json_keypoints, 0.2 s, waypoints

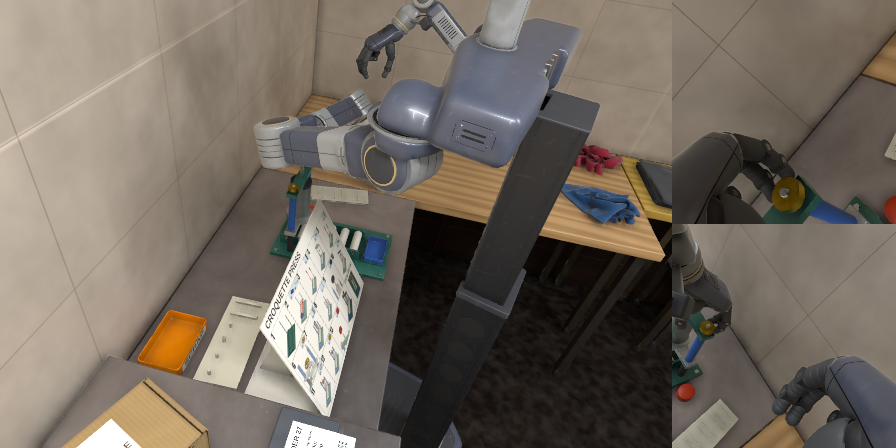R 422 -404 1238, 0 0 -100, 71 71 0, 42, tips 15 18 125, 24 76 125, 7 75 125, -10 41 66, -22 39 59. L 456 -150 1042, 1 4 -100, -100 -4 -1, 47, tips 15 -18 124, 26 -85 126, 5 -76 126, -10 -40 66, -21 -39 59. Base. Camera -120 824 1744, 34 -70 -63, -85 -51 10
{"right": {"points": [422.6, -404.4, 1357.6, 400.3, -425.8, 1237.6, 444.4, -381.9, 1237.7], "thumb": [15.1, 18.2, 124.5], "index": [23.7, 76.1, 124.9], "middle": [6.7, 75.0, 124.9], "ring": [-9.7, 40.6, 65.9], "little": [-21.6, 39.4, 59.2]}, "left": {"points": [455.4, -155.3, 1161.9, 422.6, -151.6, 1041.8, 489.5, -149.3, 1042.3], "thumb": [15.3, -18.4, 124.3], "index": [26.0, -85.1, 125.6], "middle": [4.6, -75.6, 125.5], "ring": [-9.9, -40.3, 66.0], "little": [-21.4, -38.9, 59.4]}, "base": [0.0, 0.0, 0.000]}

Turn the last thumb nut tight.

{"right": {"points": [421.7, -403.3, 1358.0, 399.3, -425.0, 1238.0, 443.7, -380.8, 1238.0], "thumb": [15.0, 18.3, 124.5], "index": [23.7, 76.5, 125.8], "middle": [6.7, 75.1, 124.9], "ring": [-9.8, 40.2, 65.4], "little": [-21.4, 39.5, 59.3]}, "left": {"points": [462.4, -155.4, 1164.0, 431.1, -153.3, 1043.9, 494.1, -154.1, 1044.0], "thumb": [15.2, -20.6, 124.3], "index": [23.5, -83.8, 125.6], "middle": [6.4, -72.9, 125.4], "ring": [-10.0, -40.1, 65.4], "little": [-20.7, -39.0, 59.6]}}
